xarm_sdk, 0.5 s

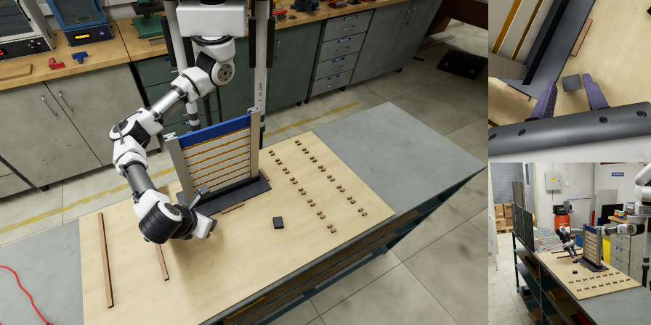R 693 9 66, -49 21 -85, 40 92 0, 42. Base. Camera 1018 149 695, -66 -5 -75, -6 100 -2
arm.set_servo_cartesian([692.9, 9.4, 66.1, -179.8, -32.1, 156.6])
arm.set_gripper_position(325)
base.move(0.0, 0.0, 0.0)

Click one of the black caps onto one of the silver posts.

arm.set_servo_cartesian([692.8, 9.5, 29.7, -179.8, -32.1, 156.6])
arm.set_gripper_position(16)
